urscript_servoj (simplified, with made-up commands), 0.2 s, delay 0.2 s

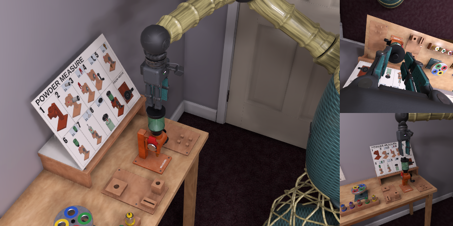R joints 121 10 81 81 121 92 -99, 720 156 330, -1 1 -100, 20 98 0, 36. Torso joints 549. Base. Camera 415 1183 1320, 18 -69 -70, -97 -25 0
servoj([2.1075, 0.1816, 1.4099, 1.4167, 2.1070, 1.5994, -1.7355])
rq_move(174)
set_torso([0.549])
set_base([0.000, 0.000, 0.0000])

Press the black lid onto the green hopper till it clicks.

servoj([2.1553, 0.1833, 1.4448, 1.4517, 2.1511, 1.6293, -1.6866])
rq_move(85)
set_base([0.000, 0.000, -0.0002])
